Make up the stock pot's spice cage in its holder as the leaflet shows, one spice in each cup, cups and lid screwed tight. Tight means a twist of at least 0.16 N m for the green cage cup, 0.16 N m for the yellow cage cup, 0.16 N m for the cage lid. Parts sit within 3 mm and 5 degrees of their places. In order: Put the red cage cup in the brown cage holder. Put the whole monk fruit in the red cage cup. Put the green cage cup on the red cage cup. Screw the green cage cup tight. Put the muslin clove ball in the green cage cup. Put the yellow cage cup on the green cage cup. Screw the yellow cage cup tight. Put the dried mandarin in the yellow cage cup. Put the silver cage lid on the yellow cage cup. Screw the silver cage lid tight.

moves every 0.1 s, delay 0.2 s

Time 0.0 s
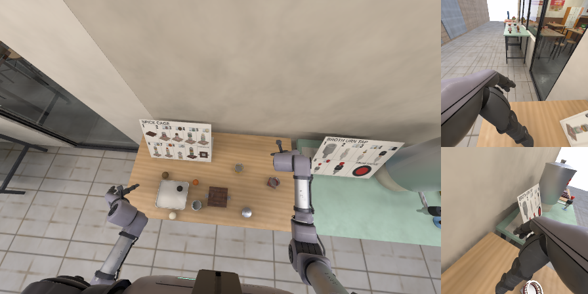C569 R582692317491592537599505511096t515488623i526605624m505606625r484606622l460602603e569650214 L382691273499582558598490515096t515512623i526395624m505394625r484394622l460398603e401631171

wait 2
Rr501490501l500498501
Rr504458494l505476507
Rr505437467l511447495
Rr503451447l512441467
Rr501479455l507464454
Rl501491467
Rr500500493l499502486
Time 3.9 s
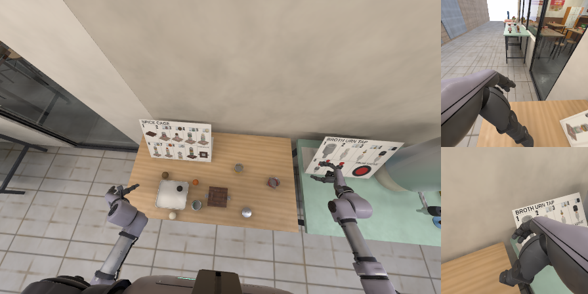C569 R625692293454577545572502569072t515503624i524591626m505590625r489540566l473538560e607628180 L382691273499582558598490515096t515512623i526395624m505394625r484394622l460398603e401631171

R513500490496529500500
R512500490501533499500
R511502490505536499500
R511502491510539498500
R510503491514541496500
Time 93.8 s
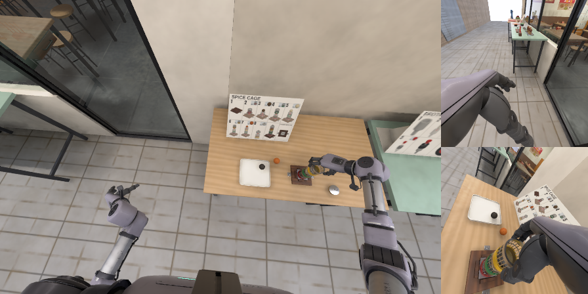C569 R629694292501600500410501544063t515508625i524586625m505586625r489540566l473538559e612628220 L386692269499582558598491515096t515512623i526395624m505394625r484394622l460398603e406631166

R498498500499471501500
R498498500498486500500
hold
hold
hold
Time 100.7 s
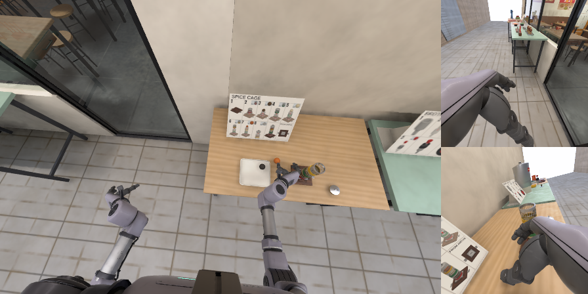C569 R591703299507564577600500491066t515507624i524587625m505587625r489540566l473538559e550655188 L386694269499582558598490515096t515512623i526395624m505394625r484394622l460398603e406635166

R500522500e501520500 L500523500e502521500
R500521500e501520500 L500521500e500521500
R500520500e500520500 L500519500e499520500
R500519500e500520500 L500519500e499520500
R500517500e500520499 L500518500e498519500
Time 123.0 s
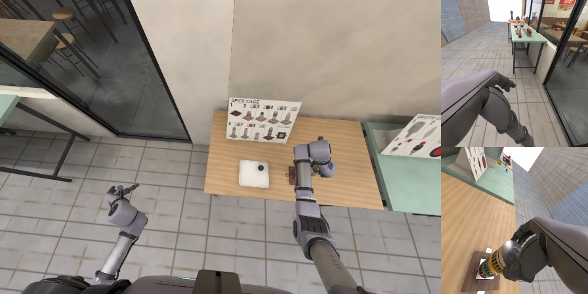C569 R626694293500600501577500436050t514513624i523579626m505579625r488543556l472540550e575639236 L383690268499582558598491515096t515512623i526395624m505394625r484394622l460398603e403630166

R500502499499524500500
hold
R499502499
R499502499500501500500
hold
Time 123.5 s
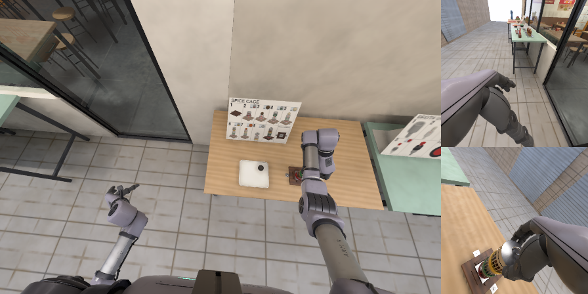C569 R626694293500600500538500408050t515514624i523579626m505579626r488543556l472540550e578633246 L383690268499582558598490515096t515512623i526395624m505394625r484394622l460398603e403630166

Rt503517498i499491499
R500502500500499501500t501507499i500496499m500496499
Rt500499500i500501500m500501500
R500502499500498500500
R500502499500497500500m500501500
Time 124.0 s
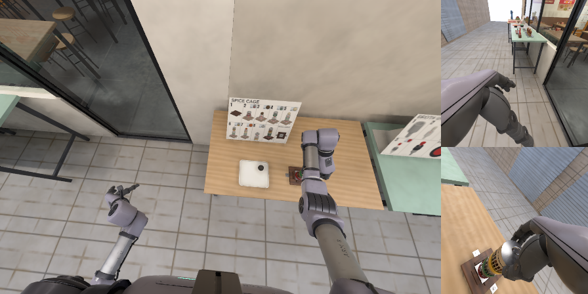C569 R626694293500600500538500408051t515513624i523579626m505579626r488543556l472540550e578633246 L383690268499582558598490515096t515512623i526395624m505394625r484394622l460398603e403630166

R499502500500488500500t500499500i500501500m500501500
R499501500500476500500t500499500i500502500m500502500
R499501499501462500500t500495500i501506500m500506500r500499502l500499501
R500500500501452500500t500496500m500505500r500499505l500499504
R500500499500447499500t500498500i500503500m500503500r500499505l500499504
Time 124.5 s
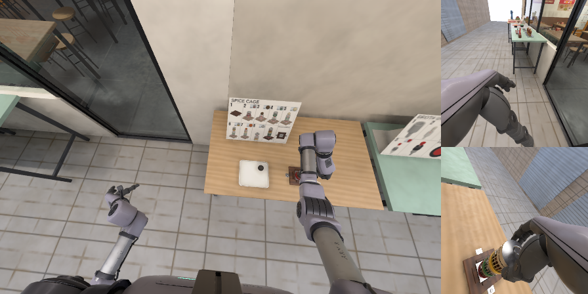C569 R625695293499600500563500422057t515511624i524582626m505582626r488543556l472540550e575639237 L383690268499582558598491515096t515512623i526395624m505394625r484394622l460398603e403630166

R500500500500445499500r500499506l500499505
R500499500501445500500r500499505l500499504
R501499500501445500500r500499504l500499504
R501499500501445500500
R500500500501444501500
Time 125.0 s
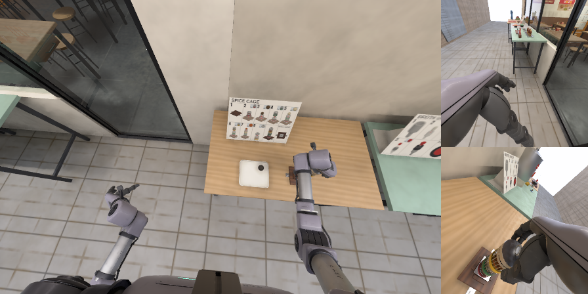C569 R625694293500600499599500512064t515508624i524586626m505586625r489540564l473538557e578647209 L383690268499582558598490515096t515512623i526395624m505394625r484394622l460398603e403630166

R500499500501444501500
R500499500501444501500l500500501
R500499500501446501500
R500499500501448501500
R501498501501449502500
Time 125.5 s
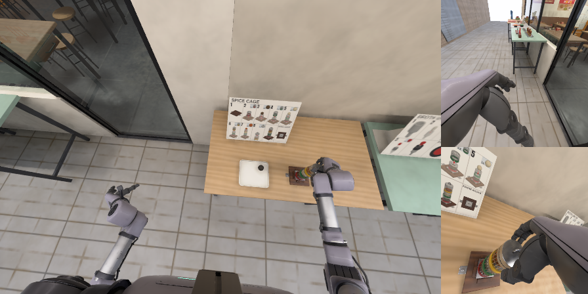C569 R625695293501600498548501588064t515508624i524586626m505586625r489540566l473538559e594640193 L383690268499582558598490515096t515512623i526395624m505394625r484394622l460398603e403629166

R501498501500451502500
R501498501500452502500
R500498500500450502500
R500497501500447501500
R500498501500445501500
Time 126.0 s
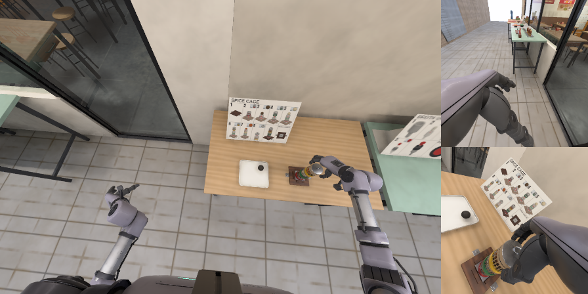C569 R625695293502600499448502585064t515508624i524586626m505586625r489540566l473538560e612627203 L383690268499582558598490515096t515512623i526395624m505394625r484394622l460398603e403630166

R499499501499447502500
R499498501499455502500
R499497501499465501500
R499498499498482500500
R499499499498494500500
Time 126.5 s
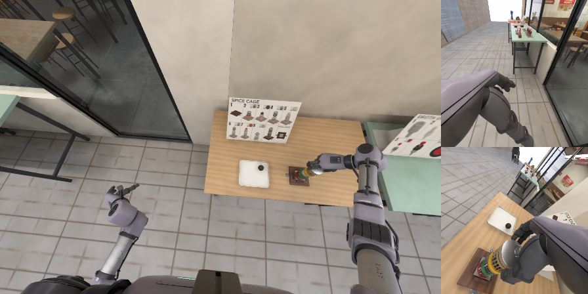C569 R625694293500600502401500515064t515508624i524586626m505586625r489540566l473538560e606626229 L383690269499582558598491515096t515512623i526395624m505394625r484394622l460398603e403630166

hold
hold
hold
Ri500501500
Rt500503500i500497500m500496500
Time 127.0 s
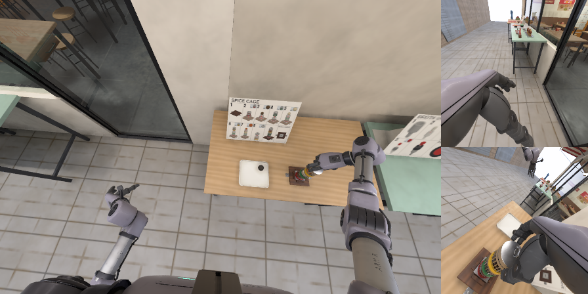C569 R625694293500600500400500499064t515508624i524586626m505586625r489540566l473538560e604624235 L383690268499582558598490515096t515512623i526395624m505394625r484394622l460398603e403630166

Rt500505500i500496500m500495500
Rm500495500
Rt500504500i500496500m500495500
Rt500499500i500495500m500495500
Ri500495500m500495500
Ri500495500m500500499
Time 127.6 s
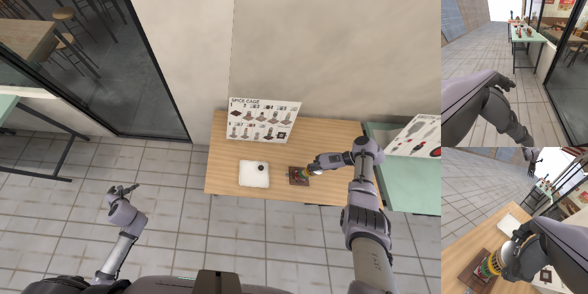C569 R625694293500600500400500499054t515511625i524581626m505580626r489540566l473538560e604624236 L383690268499582558598490515096t515512623i526395624m505394625r484394622l460398603e403630166

Rt500501500i500499500m500499500
Rt501513499i500496499m500494499r500500499l500500499
Rt502524496i499490498m500488497r500500497l500500497
Rt502530494i499485497m500485495
Rr500500497l500500498
R500500500500509500500t502530494i499484497m500483495r500500497l500500498
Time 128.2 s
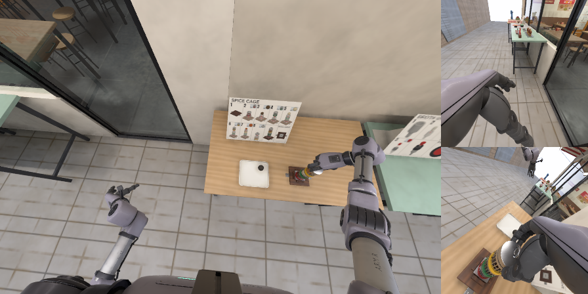C569 R625694293500600500400500499050t515513624i523578625m505578625r489540564l473538558e604624236 L383690268499582558598490515096t515512623i526395624m505394625r484394622l460398603e403630166

R500500501500523500500l500500498
R501501500500537500500m500484496r500500497l500500498
R501501500501548500500
R500501499501554500500r500501497l500501498
R500501499501555500500
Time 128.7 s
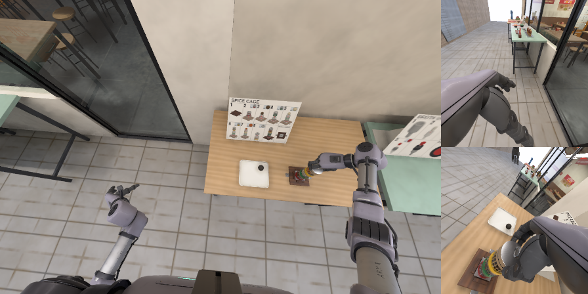C569 R625694293501600499408501539050t514513624i523577625m505577625r489540559l473538555e610627217 L383690268499582558598490515096t515512623i526395624m505394625r484394622l460398603e403630166

R500501499501553500500
R500501499501551500500t504530494r500501499l500501498
R499501499501550500500
R499501500501549500500
R500501500501550499500
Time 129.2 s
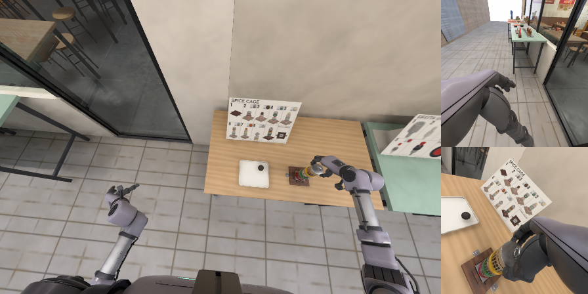C569 R625694293500600499482501598050t514513624i523577625m505577625r488542557l472539552e608631193 L383690268499582558598490515096t515512623i526395624m505394625r484394622l460398603e403630166

R500502500500551499500
R499502500500555499500
R499502500500556499500
R499502500499557499500
R500502499499557499500
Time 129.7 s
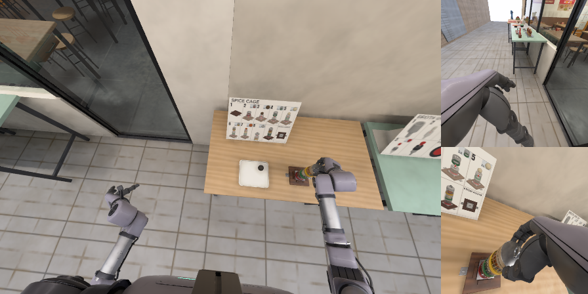C569 R625694293499600500572500570050t514513624i523577625m505577625r488542556l472540551e586644198 L383690268499582558598491515096t515512623i526395624m505394625r484394622l460398603e403630166

R499502499499557499500
R499502499498556500500
R498502500498556500500
R498502500499555500500
R498502500499555500500
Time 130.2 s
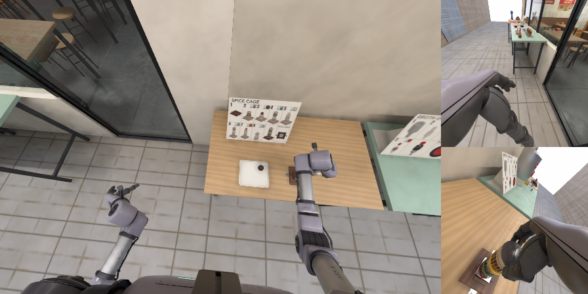C569 R626694293499600501595501470050t515513624i523577625m505577625r488542556l472540551e574644225 L383690268499582558598491515096t515512623i526395624m505394625r484394622l460398603e403630166

R498502500498548501500
R498501500499537501500
R498501499499521500500
hold
hold
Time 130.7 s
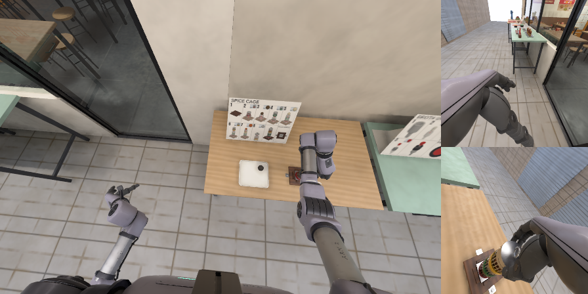C569 R626694293500600501544501410050t515513624i523577625m505577625r488542556l472540551e577634244 L383690268499582558598490515096t515512623i526395624m505394625r484394622l460398603e403630166

hold
Rt503525496i499488498m500487497r500501499
R499502500500499501500t501509499i500495499m500495499r500501500
R499502500500498501500t500499500i500501500m500501500r500499500
R499501500500495500500r500499501
R498501501500484500500t500499500
